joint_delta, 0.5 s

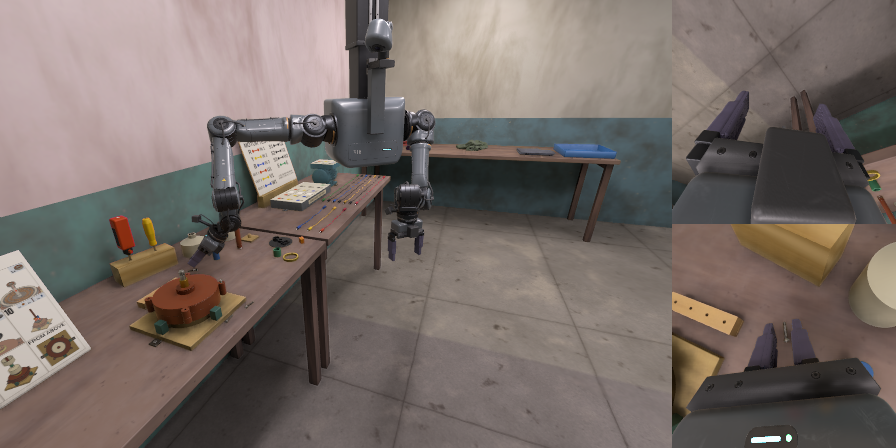R joints 36 97 -79 100 -59 -45 18, 201 -747 842, -12 -70 -71, -99 17 0, 24. L joints 24 -10 -41 89 21 -115 26, 461 -44 867, 0 0 -100, 7 -100 0, 94. Torso joints 407. Base. Camera 1300 -553 1374, -88 28 -38, 31 95 -3

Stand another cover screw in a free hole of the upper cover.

R483478486480539488487500 B500500500
